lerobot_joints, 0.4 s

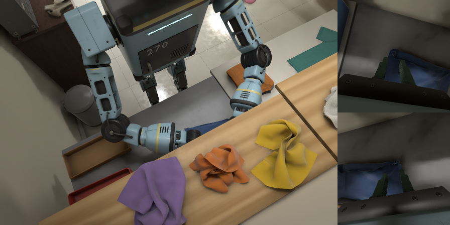R joints 61 20 -70 82 28 -73 61, 553 -97 57, 46 -1 -89, 0 -100 1, 30. L joints 64 16 -71 72 31 -69 56, 584 90 54, 45 0 -89, -1 -100 0, 31. Torso joints 499. Base. Camera 610 -234 1045, -35 13 -93, 47 88 -6
{"right_j1.pos": 60.7, "right_j2.pos": 19.6, "right_j3.pos": -70.3, "right_j4.pos": 82.1, "right_j5.pos": 27.5, "right_j6.pos": -73.3, "right_j7.pos": 60.5, "right_grip.pos": 28, "left_j1.pos": 64.0, "left_j2.pos": 15.7, "left_j3.pos": -70.8, "left_j4.pos": 72.1, "left_j5.pos": 31.2, "left_j6.pos": -69.1, "left_j7.pos": 56.0, "left_grip.pos": 28, "t1.pos": 498.5, "forward.pos": 0.0, "left.pos": 0.0, "turn_left.pos": 0.0}

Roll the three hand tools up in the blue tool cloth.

{"right_j1.pos": 57.9, "right_j2.pos": 23.4, "right_j3.pos": -71.9, "right_j4.pos": 98.2, "right_j5.pos": 25.7, "right_j6.pos": -83.4, "right_j7.pos": 68.0, "right_grip.pos": 28, "left_j1.pos": 60.6, "left_j2.pos": 25.7, "left_j3.pos": -72.3, "left_j4.pos": 94.0, "left_j5.pos": 29.8, "left_j6.pos": -78.5, "left_j7.pos": 64.6, "left_grip.pos": 28, "t1.pos": 497.7, "forward.pos": 0.1, "left.pos": 0.0, "turn_left.pos": 0.0}
